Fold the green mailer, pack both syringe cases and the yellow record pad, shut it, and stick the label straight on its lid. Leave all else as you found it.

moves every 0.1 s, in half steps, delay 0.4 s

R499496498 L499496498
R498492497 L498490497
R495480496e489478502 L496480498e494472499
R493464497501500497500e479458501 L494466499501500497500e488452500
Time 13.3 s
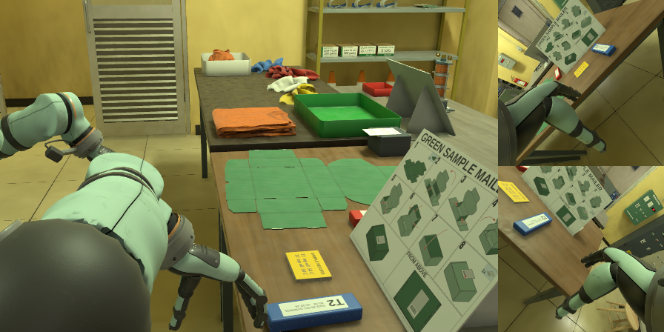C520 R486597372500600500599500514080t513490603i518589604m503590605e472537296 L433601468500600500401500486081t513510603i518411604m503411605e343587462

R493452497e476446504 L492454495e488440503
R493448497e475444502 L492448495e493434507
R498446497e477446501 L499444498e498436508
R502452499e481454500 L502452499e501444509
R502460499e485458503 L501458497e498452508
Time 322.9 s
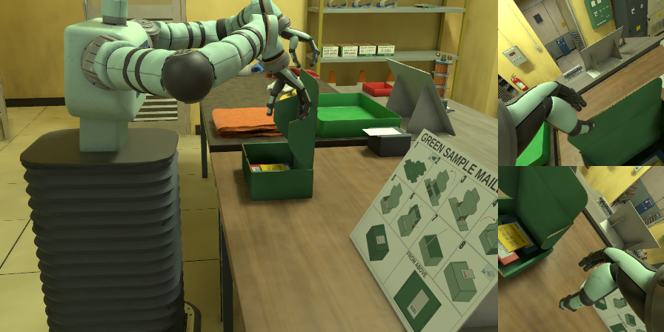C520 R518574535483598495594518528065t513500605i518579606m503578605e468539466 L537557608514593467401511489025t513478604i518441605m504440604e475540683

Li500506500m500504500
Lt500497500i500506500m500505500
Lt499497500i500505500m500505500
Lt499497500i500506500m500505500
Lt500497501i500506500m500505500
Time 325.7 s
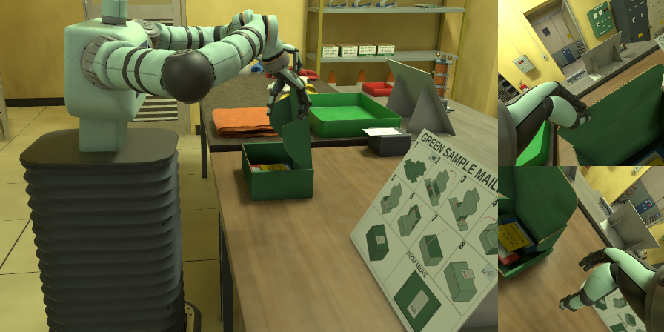C520 R518574535483598495594518528065t513500605i518579606m503578605e468539466 L527564607526591469404524489000t513467604i518458605m502458604e471547688

R539464596494516528500 L486528500505500461500t505467480i497525485
R529474574495512522500 L490534499505500461500
R514488536 L493540500505500461500e481548500
L494542499505500461500e481540500
L494542499504500462500e481538500
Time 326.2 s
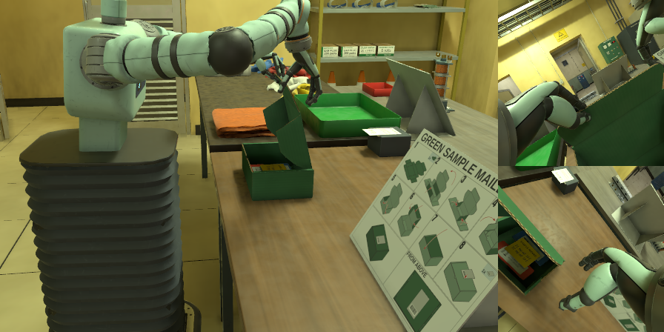C520 R527566558457590493589543515068t513499605i518580606m503580605e488530494 L518566606558577472419557491000t513467604i518458606m502458604e467558690

L494544502504500462500e483536496
L496546501505500461500e488534493
R499516517 L501546502505500461500e491532489
R503550546 L507546503504500462500i497524487e493530485
R505570559 L509542503504500469500
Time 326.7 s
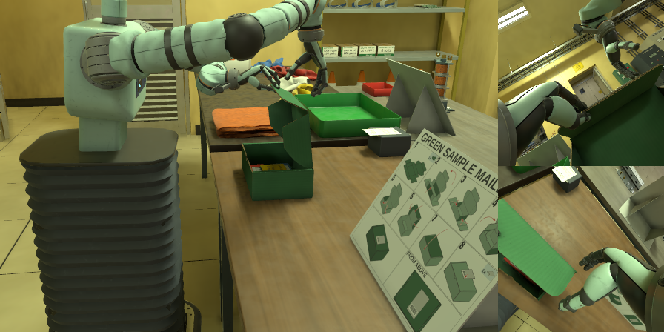C520 R531563567448585494585552510070t513498605i518581606m503580605e492526507 L516574605583550475447584494000t513467604i518458605m501456605e462571690

R504572554 L509532503502502482500
R503566538 L506522501502502492500
R499556517e503544512
R498538504t500503500i500497500m500497500 L501510502m504516492
R499516498501500494500t500510501i500495501
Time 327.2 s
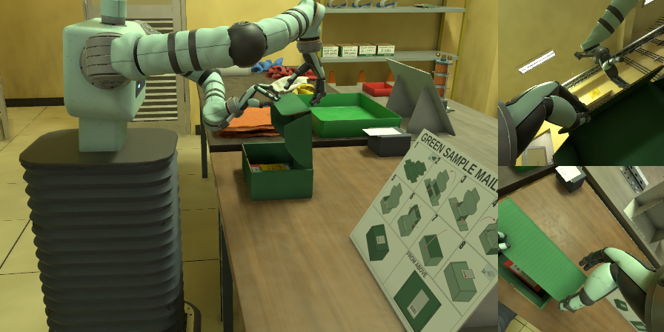C520 R531573575448585494585552510070t513498605i518581606m503580605e494532514 L517583606596516477483598498000t512468604i518459605m501454605e460579686

R500504500502500492500t500502500i500499500
R500500500502500492500t500503499i500497499m500496500
Rt500497499i500499499
Ri500497500
Rt500508501i500498501m500498500
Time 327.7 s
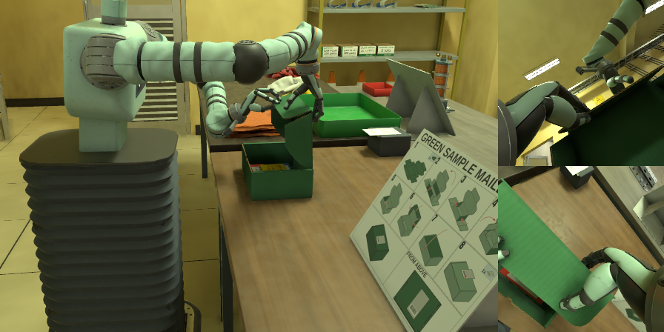C520 R531586580450586494586551510064t513501605i518578606m503578605e494541517 L517584606597510477490599499000t512468604i518458605m501453605e460580685

Rt500511500i500495500m500497500
Rt500510500i500497500
Lt508466479i497523487
L500498500500500500500
Ri500497500
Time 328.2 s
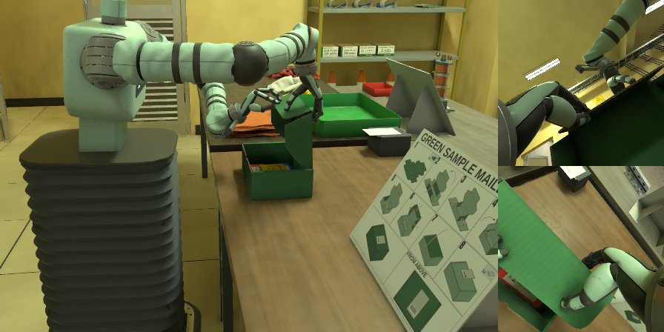C520 R532586580453588495587547510060t513502604i518575606m503574605e494541515 L517584606597510477490599499000t512468604i518458605m501453605e460580685

hold
Ri500498500
L497498499500500500500
hold
hold
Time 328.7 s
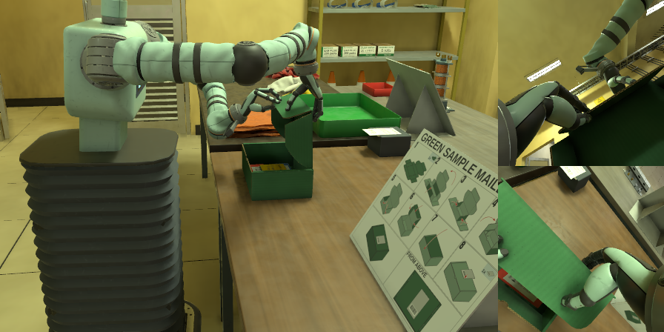C520 R532586580453588495587548510057t513504604i518574606m503573605e494541515 L517584606597508477492600499000t512468604i518459605m501454605e460581685

hold
L500498500500500500500
hold
hold
L497498499
hold
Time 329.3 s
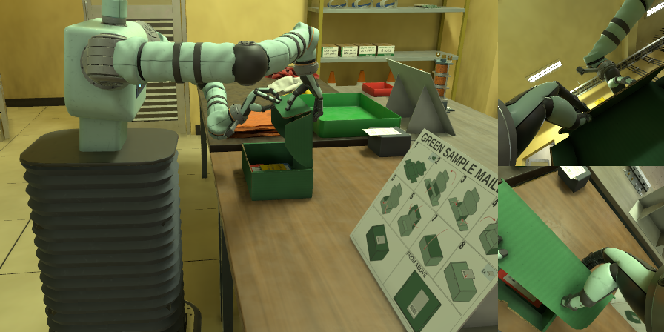C520 R532586580453588495587548510057t513503604i518573606m503573605e494541515 L517584606597507477493600499000t512468604i518459605m501455605e460581685

Rt501509501 L500502500499500506500t504479491i498513494m502508496
L500508500499502513500t500498500i500501500m500501500
Rt501507501i500499500 L500512500500502514500t500501500i500499500m500499500
Rt501504500i499500500m500499500 Lt500501499i499499500m500499499
Rt501501500i500501500 L500502500501500504500t501500499i499499500m500499499
Rt500499500 Lt501501499i499499499m500499499
Rt500501500 Lt501507500i500489500m500494500
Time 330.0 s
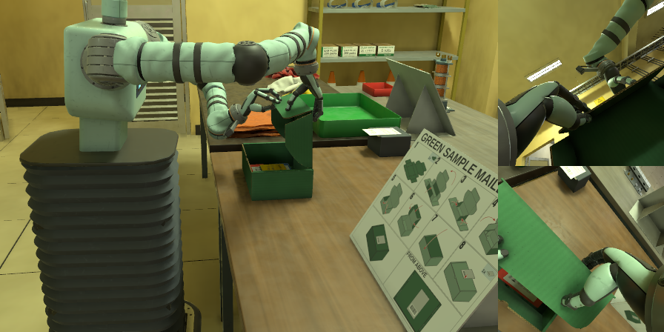C520 R532586580453588495587548510056t513505605i518573606m503573605e494541515 L517584606597509477491600498001t512469605i519458606m502454606e460581685

Rt500501500 L497498499t500512500i500483498m500488499
Rt500501500 Lt500509500i500482497m502487499
Lt500504500i500492499m502494500
Rt500502500 Li500500501m502500501
hold
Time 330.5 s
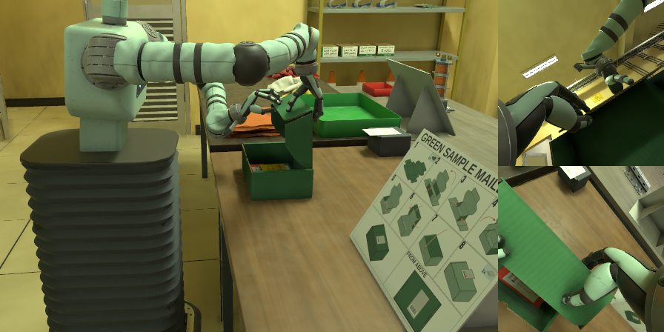C520 R532586580453588495587548510055t513506605i518574606m503573605e494541515 L518586606596513477487599499009t513473604i518453606m501450605e460581686

Rt500503500
hold
hold
hold
Rt500503500
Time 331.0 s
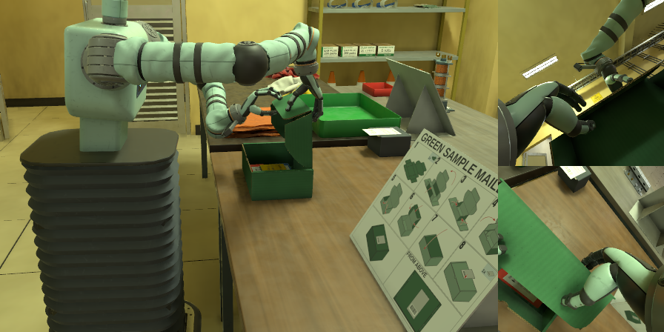C520 R532586580453588495587548510056t513504605i518574606m503573605e494541515 L517586606596513477486599499028t513481604i518440605m503440605e460581686

L497498499
L484502498499500503500t500501500i500499500m500498500
Rt500502500 L456508495498500508500
L436514497499500510500t500502500i500498500e478518507
L431518507499500510500e474514515
L438522533502502511500t500498500i500502500m500501500e464500536
L451528572506504513500t500492499i500506499m500503499e448468567
R487502499501500487500t500507500i500498500m500499500 L464532602508504516500t500498500i500502500m500502500e439438583
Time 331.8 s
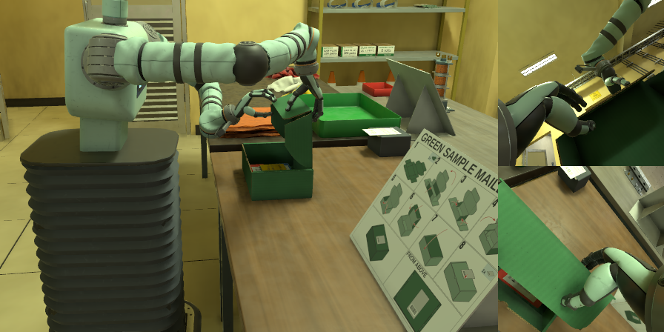C520 R532586580453588495587548510057t513504604i518574606m503573605e494541515 L511588605596517477482598498029t513481604i518440605m503439606e457583686

R461512495503502465500t500509500i500497500m500498500 L472534614509502521500m500501500e435422580
R440522489505502449500t500502500i500499500m500501500 L473534613511500521500e438416569
R434526490506500446500 L474532607511500521500e441414555
R437534491506500446500t501499500 L482526593510498520500e450424540
R441540490507500448500 L488518570509498513500
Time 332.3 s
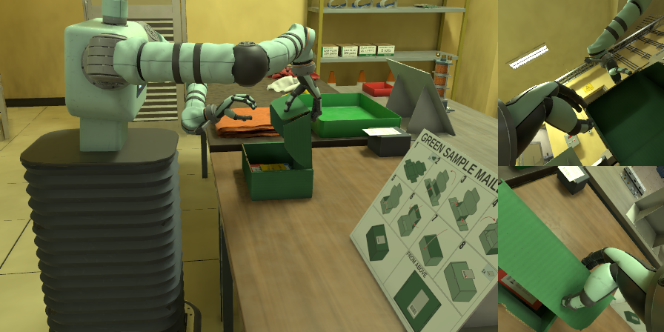C520 R530587580460591495591541510056t512504604i518573606m503572605e494541514 L497596623592531475469595503023t513478604i518443605m503441605e445577700

R448546493507498448500t501502501 L492510543505500508500
R454552492506498446500m501500500 L498502518
R462544493507500455500t501504501
R476528496506500472500t500505500i500499500m500499500
R487514499503500486500t500509500i500496500m500497500
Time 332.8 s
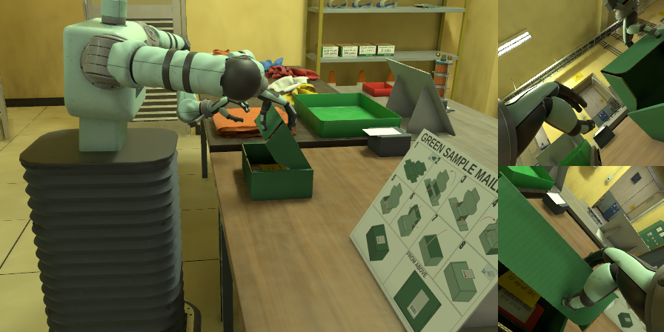C520 R515596578510600500599490511057t513503604i518573606m503573605e491547501 L492604648585548478454588511026t513480604i518442605m503441605e430557714

Rt500508500i500495500
R497502499499500498500
R499500498m500497500
Rt501506500
R496502498501500494500
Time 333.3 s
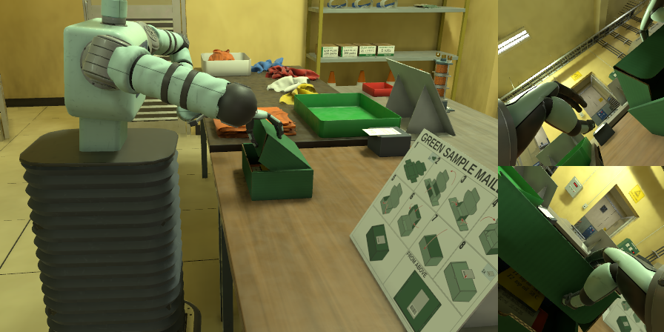C520 R509604578538593505592462510055t512505605i518573605m503574605e489561501 L492605649585549479453587512026t513480604i518442605m503441605e429554715

R491512497503500486500
R486520497502500482500
R483522496503500479500
R486520497503500479500e484544501
R489518498502498482500e483542499
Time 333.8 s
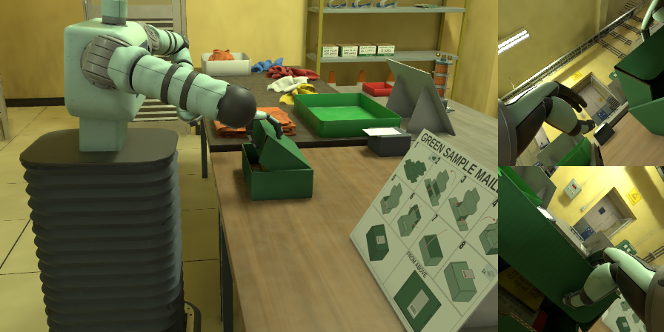C520 R509605578541591505591459510054t513506605i518573605m503573605e488562501 L492605649585549479453587512026t513480604i518442605m503441605e429555715

R491516497502500484500e483536499
R492516498502500484500e484532501
R492512498500500493500t500503500i500498500m500498500e487520499
R492502498498500508500t500501500i500499500m500499500e498504497
R492496498499500520500t500499500i500501500m500501500
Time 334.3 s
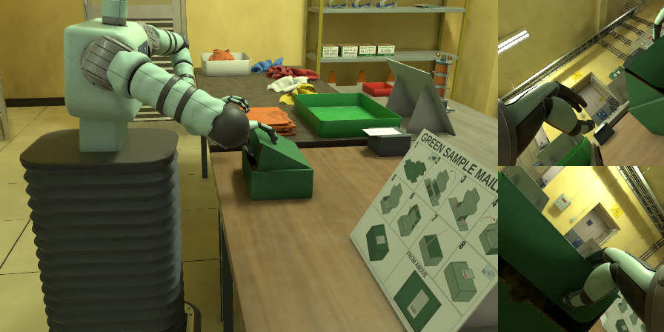C520 R506610577557582507582443510053t513506605i518573605m503573605e485573502 L492605649585549479453587512026t513480604i518442605m503441605e429555715

R493494500497500525500t500499500i500501500m500501500
R493492500497500525500
R490492499496500524500t500501500i500499500m501500500
R490496499496500524500t500495500i500504500m500504500e509482499
R490498499496500524500i500506500m500505500
